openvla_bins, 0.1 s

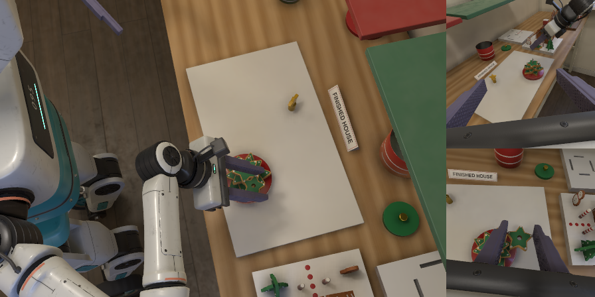R 72 72 989, 69 19 70, 10 93 -35, 46. L -163 -286 980, 68 73 13, -68 68 -27, 128. Base. Camera 1964, -4 -36 -93

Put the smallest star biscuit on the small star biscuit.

125 118 134 128 128 128 88 128 128 128 128 128 128 255 128 128 128
